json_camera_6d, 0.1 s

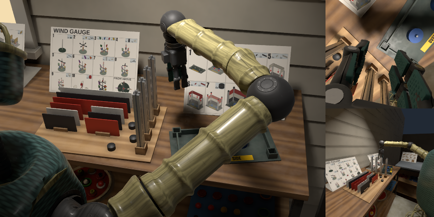R 55 -105 1448, 9 77 63, 33 58 -75, 47. Base. Camera 1040, -3 -79 -61
{"arm": {"position": [0.055, -0.105, 1.448], "rotation": [0.939, -0.277, 0.202, 0.331, 0.577, -0.746], "gripper": 0.047}, "base": [0.000, 0.000, 0.000]}

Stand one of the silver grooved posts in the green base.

{"arm": {"position": [0.029, -0.154, 1.446], "rotation": [0.977, -0.188, 0.102, 0.197, 0.603, -0.773], "gripper": 0.047}, "base": [0.000, 0.000, 0.000]}
